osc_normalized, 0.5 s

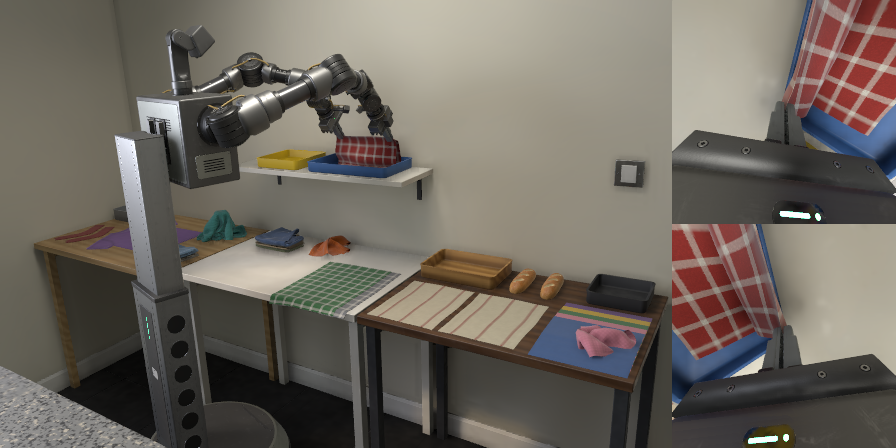R 797 -145 1285, 61 20 -77, 73 24 64, 2. L 728 70 1285, 61 20 -77, -73 -23 -64, 2. Base. Camera -759 -1875 1645, 57 77 -29, 79 -61 -6

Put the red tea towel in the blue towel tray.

[-0.061, -0.019, -0.077, 0.005, -0.011, 0.001, 1.00, -0.064, -0.020, -0.079, -0.001, 0.001, 0.014, 1.00, 0.000, 0.000, 0.000]
